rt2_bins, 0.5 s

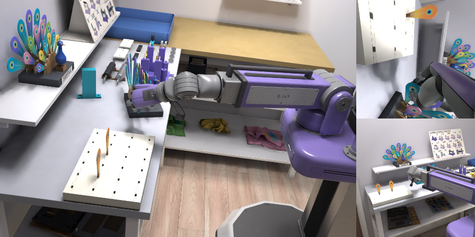R 682 91 60, 25 -71 -66, 94 35 -2, 9, tips 14 35 122, 24 59 122, 6 59 123, -8 28 66, -17 30 57. Base. Camera 535 1206 698, 1 -86 -51, -99 -7 11

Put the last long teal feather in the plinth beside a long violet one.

0 116 143 179 128 128 128 200 129 126 128 128 131 128 129 132 128 128 130 135 128 129 132 128 128 128
